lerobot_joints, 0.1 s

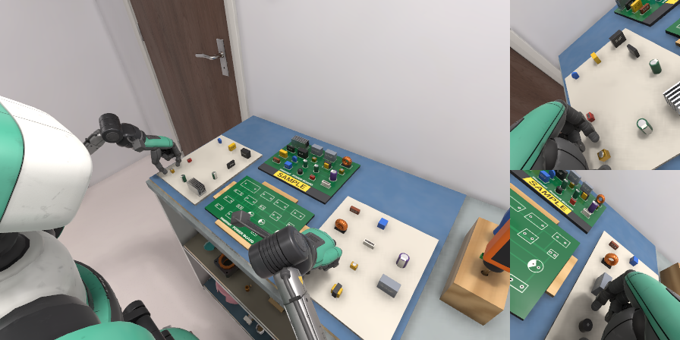R joints 48 65 -31 141 46 -89 57, 462 -201 44, 0 0 -100, 100 0 0, 23, tips 15 20 124, 15 73 126, 6 43 74, -10 40 66, -21 39 60. L joints 5 57 23 135 54 -85 26, 460 336 46, 0 0 -100, -100 0 0, 19, tips 15 -23 124, 15 -71 126, 6 -43 74, -10 -40 66, -21 -39 60. Torso joints 126. Base. Camera 219 -349 551, 51 57 -64, 69 -72 -10
{"right_j1.pos": 48.1, "right_j2.pos": 64.7, "right_j3.pos": -30.8, "right_j4.pos": 140.7, "right_j5.pos": 46.3, "right_j6.pos": -89.2, "right_j7.pos": 57.1, "right_grip.pos": 24, "right_thumb_x.pos": 15.1, "right_thumb_y.pos": 20.3, "right_thumb_z.pos": 124.3, "right_index_x.pos": 15.4, "right_index_y.pos": 73.2, "right_index_z.pos": 125.8, "right_middle_x.pos": 6.2, "right_middle_y.pos": 43.4, "right_middle_z.pos": 73.9, "right_ring_x.pos": -10.1, "right_ring_y.pos": 40.3, "right_ring_z.pos": 66.1, "right_little_x.pos": -21.4, "right_little_y.pos": 39.0, "right_little_z.pos": 59.6, "left_j1.pos": 4.8, "left_j2.pos": 56.6, "left_j3.pos": 23.5, "left_j4.pos": 134.9, "left_j5.pos": 53.7, "left_j6.pos": -85.4, "left_j7.pos": 25.8, "left_grip.pos": 20, "left_thumb_x.pos": 15.1, "left_thumb_y.pos": -23.3, "left_thumb_z.pos": 124.0, "left_index_x.pos": 15.4, "left_index_y.pos": -70.8, "left_index_z.pos": 125.6, "left_middle_x.pos": 6.3, "left_middle_y.pos": -43.4, "left_middle_z.pos": 73.9, "left_ring_x.pos": -9.9, "left_ring_y.pos": -40.1, "left_ring_z.pos": 65.9, "left_little_x.pos": -21.3, "left_little_y.pos": -39.2, "left_little_z.pos": 59.5, "t1.pos": 125.6, "forward.pos": 0.0, "left.pos": 0.0, "turn_left.pos": 0.0}

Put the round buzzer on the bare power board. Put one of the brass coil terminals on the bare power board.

{"right_j1.pos": 46.9, "right_j2.pos": 64.9, "right_j3.pos": -31.4, "right_j4.pos": 140.6, "right_j5.pos": 44.9, "right_j6.pos": -88.0, "right_j7.pos": 57.3, "right_grip.pos": 24, "right_thumb_x.pos": 15.2, "right_thumb_y.pos": 20.5, "right_thumb_z.pos": 124.8, "right_index_x.pos": 15.3, "right_index_y.pos": 73.2, "right_index_z.pos": 125.8, "right_middle_x.pos": 6.2, "right_middle_y.pos": 43.5, "right_middle_z.pos": 74.2, "right_ring_x.pos": -10.2, "right_ring_y.pos": 40.3, "right_ring_z.pos": 65.3, "right_little_x.pos": -21.1, "right_little_y.pos": 39.1, "right_little_z.pos": 59.7, "left_j1.pos": 3.8, "left_j2.pos": 55.9, "left_j3.pos": 23.0, "left_j4.pos": 134.8, "left_j5.pos": 52.5, "left_j6.pos": -84.4, "left_j7.pos": 25.4, "left_grip.pos": 19, "left_thumb_x.pos": 15.2, "left_thumb_y.pos": -23.2, "left_thumb_z.pos": 124.0, "left_index_x.pos": 15.3, "left_index_y.pos": -70.0, "left_index_z.pos": 124.8, "left_middle_x.pos": 6.2, "left_middle_y.pos": -43.4, "left_middle_z.pos": 74.1, "left_ring_x.pos": -9.9, "left_ring_y.pos": -40.1, "left_ring_z.pos": 65.9, "left_little_x.pos": -21.0, "left_little_y.pos": -39.2, "left_little_z.pos": 59.6, "t1.pos": 125.6, "forward.pos": 0.1, "left.pos": -0.1, "turn_left.pos": 0.0}
